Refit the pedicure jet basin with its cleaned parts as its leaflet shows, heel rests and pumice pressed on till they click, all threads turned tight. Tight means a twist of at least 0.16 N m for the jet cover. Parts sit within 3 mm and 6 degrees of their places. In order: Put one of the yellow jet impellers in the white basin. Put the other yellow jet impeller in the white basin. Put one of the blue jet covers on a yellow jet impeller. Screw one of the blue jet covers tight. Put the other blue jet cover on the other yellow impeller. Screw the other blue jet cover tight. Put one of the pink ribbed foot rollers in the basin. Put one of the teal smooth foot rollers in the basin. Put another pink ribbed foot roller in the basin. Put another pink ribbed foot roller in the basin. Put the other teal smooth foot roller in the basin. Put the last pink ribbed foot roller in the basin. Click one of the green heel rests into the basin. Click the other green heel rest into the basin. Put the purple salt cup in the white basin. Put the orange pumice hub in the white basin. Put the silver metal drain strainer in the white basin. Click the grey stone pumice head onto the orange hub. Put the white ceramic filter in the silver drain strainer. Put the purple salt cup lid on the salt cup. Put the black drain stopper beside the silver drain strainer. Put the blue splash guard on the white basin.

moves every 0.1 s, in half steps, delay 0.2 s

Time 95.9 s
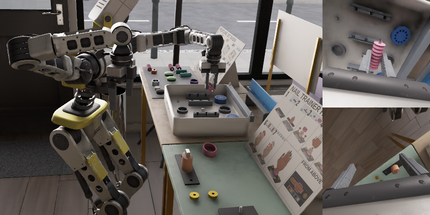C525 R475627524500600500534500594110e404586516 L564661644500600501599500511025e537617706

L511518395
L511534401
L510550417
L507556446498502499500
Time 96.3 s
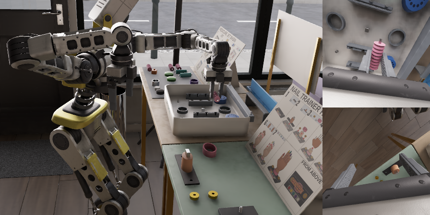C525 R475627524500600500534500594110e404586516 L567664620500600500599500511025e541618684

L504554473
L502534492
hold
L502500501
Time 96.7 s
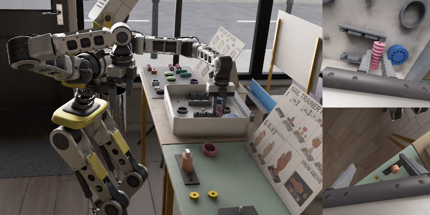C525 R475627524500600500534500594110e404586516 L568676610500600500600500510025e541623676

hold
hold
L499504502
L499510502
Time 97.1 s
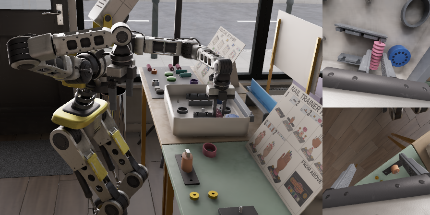C525 R475627524500600500534500594110e404586516 L569676610500600500599500510025e541623676

L500520500
L500526500
L500518500
hold
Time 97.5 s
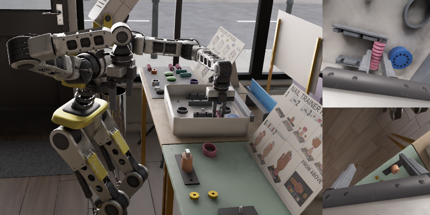C525 R475627524500600500534500594110e404586516 L568680610500600500599500510025e541625676

L500500500
hold
L500500500500500500510
L500500500500500500506
hold
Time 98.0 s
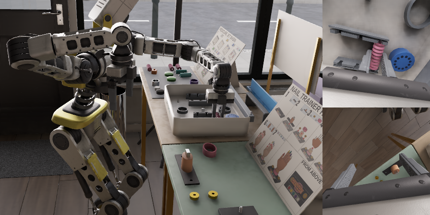C525 R475627524500600500534500594110e404586516 L568681610500600500599500510034e540626676

hold
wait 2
L500476504
Re500500500 L498452514500496500500e501470516
L495440540500484500500
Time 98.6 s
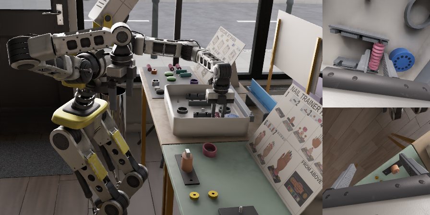C525 R475627524500600500534500594110e404586516 L568681610500600500600500510031e541625677

L489440566502472501500
L486452586500468500500
L486468597500468500500
L485482603499466502500
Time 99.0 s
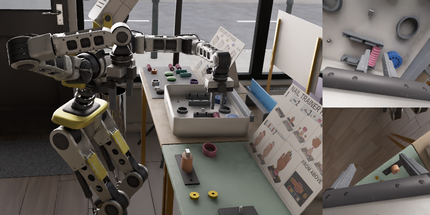C525 R475627524500600500534500594110e404586516 L567668620501600500597500524031e540619690

L484492605501466503500
L481498606501468503500e465498598
L481500606502468501500e459496593
L484502605502468501500e451498590
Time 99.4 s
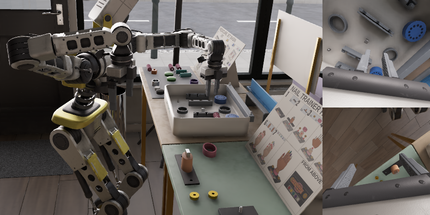C525 R475627524500600500534500594110e404586516 L563664643500600500588500548031e534618712

L484502605500468500500
L484500605500468500500
L484502605501468503508
L484502605501468503500
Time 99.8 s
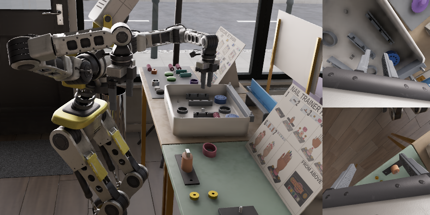C525 R475627524500600500534500594110e404586516 L559664666501600499573500568031e522619731

L484502605500468500500
L482502604500468500500
L484502605502468501500
L485500603502468501500
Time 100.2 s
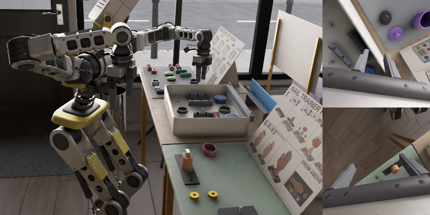C525 R475627524500600500534500594110e404586516 L555665690500600499554500584039e506620745

L484500605500466500500
L484502605500466500500
L484502605502468501500
L484502605502468501500
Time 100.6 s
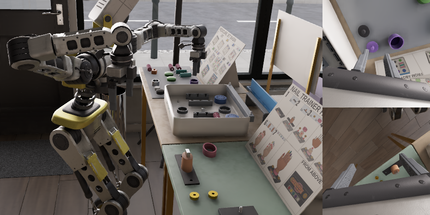C525 R475627524500600500534500594110e404586516 L552665713500600499531501595039e490620753

L484502605500468500500
L485506603500468500500
Re501500498 L485510603502468501500e462504506
L484518601502468501500e469506505
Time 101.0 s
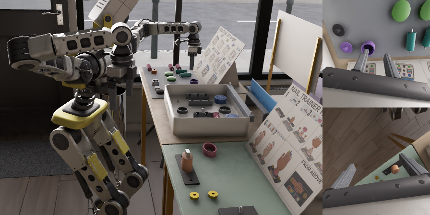C525 R475627524500600500534500594110e404586516 L548665736500600499507501600039e478620756

L486528591500468500500
L488538567502468501500
L494540541503470499500
L498524519501482498500
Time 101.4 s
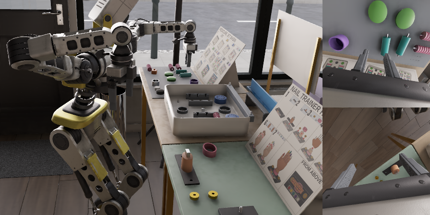C525 R475627524500600500534500594110e404586516 L545670757500600499482501598039e472620756

L498506504500494500500
hold
L501500498
hold
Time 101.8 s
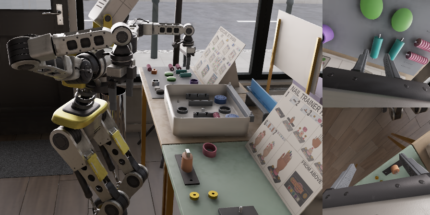C525 R475627524500600500534500594110e404586516 L544675761500600500471500596039e472620756

hold
L500536500
L500568500
L500560500
L500534500
